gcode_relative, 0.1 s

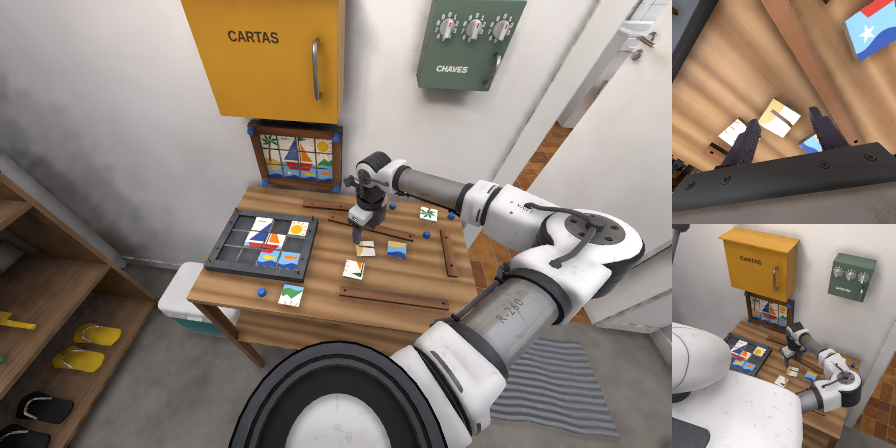R 709 -73 59, 1 1 -100, 76 -64 0, 66. Base. Camera 248 1 630, 65 1 -76, 2 -100 0

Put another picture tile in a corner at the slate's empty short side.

G91 G1 X-5.0 Y-21.1 Z-1.4 A-0.2 B-0.1 C6.1 S65.9
